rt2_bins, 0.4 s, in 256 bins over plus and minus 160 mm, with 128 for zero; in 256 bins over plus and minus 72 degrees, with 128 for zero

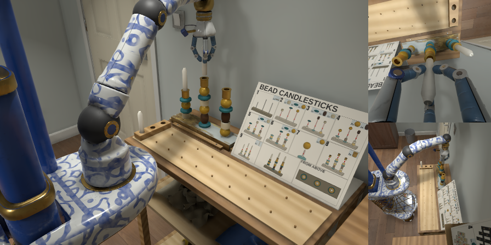R 597 126 336, 0 -1 -100, 64 77 -1, 16, tips 0 -17 145, 13 8 145, -14 8 145. Base. Camera -252 -702 688, 58 66 -47, 74 -67 -4

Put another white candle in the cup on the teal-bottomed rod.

0 128 128 113 128 129 128 252 128 128 128 128 128 128 128 128 128 128 128 128
